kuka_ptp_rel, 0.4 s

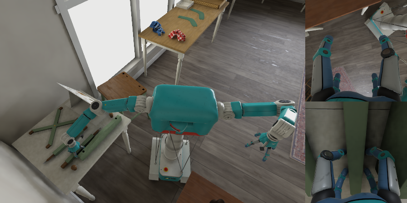R joints -5 79 -8 57 89 -71 -52, 248 -766 18, 0 0 -100, 96 29 0, 63, tips 0 -38 123, 38 0 123, 0 38 123, -38 0 123. L joints 4 106 34 119 -57 111 -48, 271 421 398, 0 0 -100, 0 -100 0, 126, tips 0 73 123, 73 0 123, 0 -73 123, -73 0 123. Torso joints 395. Base. Camera 716 -153 1302, -62 -5 -78, -9 100 1

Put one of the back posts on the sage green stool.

R: PTP_REL {A1 -0.19, A2 0.06, A3 0.15, A4 -0.17, A5 0.14, A6 -0.01, A7 -0.28}
R: GRIP(48.0)
R: SET_thumb({thumb_x 0.0, thumb_y 5.5, thumb_z 0.1})
R: SET_index({index_x -4.9, index_y 0.0, index_z 0.1})
R: SET_middle({middle_x 0.0, middle_y -6.1, middle_z 0.1})
R: SET_ring({ring_x 4.9, ring_y 0.0, ring_z 0.1})
